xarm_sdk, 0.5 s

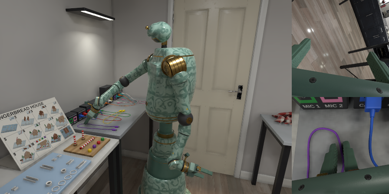R 586 -198 876, 56 -13 -82, -24 -97 0, 13. L -166 320 691, -90 31 -32, -2 69 72, 110. Base. Camera 375 1180 1437, -18 -95 -26, -98 19 1
right.set_servo_cartesian([586.3, -197.8, 875.6, -179.7, -34.8, -13.8])
right.set_gripper_position(99)
left.set_servo_cartesian([-166.1, 320.3, 691.0, 113.8, -38.1, -124.2])
left.set_gripper_position(850)
base.move(0.0, 0.0, 0.0)

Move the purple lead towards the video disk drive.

right.set_servo_cartesian([586.5, -197.8, 875.0, -179.7, -34.8, -13.9])
right.set_gripper_position(0)
left.set_servo_cartesian([-165.8, 320.3, 691.1, 113.8, -38.0, -124.2])
base.move(0.1, 0.0, 0.0)
